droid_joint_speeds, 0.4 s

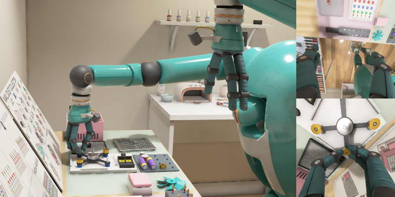R joints 91 43 -55 63 74 -95 -2, 629 -194 43, 0 -2 -100, 78 62 -1, 10, tips 0 -14 144, 12 13 146, -12 14 147. L joints 115 94 -56 114 -60 111 -35, 383 302 318, 0 0 -100, 0 -100 0, 126, tips 0 75 145, 12 -74 147, -12 -74 147. Torso joints 419. Base. Camera 746 1070 481, -25 -95 -21, -97 25 4

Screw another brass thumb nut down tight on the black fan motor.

[-0.02, -0.05, 0.12, -0.03, -0.08, -0.07, 1.94, 1.00, 0.000, -0.010, 0.005, 0.000, 0.008, 0.003, 0.000, 0.008, 0.003, 0.01, 0.00, 0.01, 0.00, 0.00, 0.01, 0.00, 0.00, 0.000, 0.000, 0.000, 0.000, 0.000, 0.000, 0.000, 0.000, 0.000, -0.003, 0.000, 0.000, 0.000]
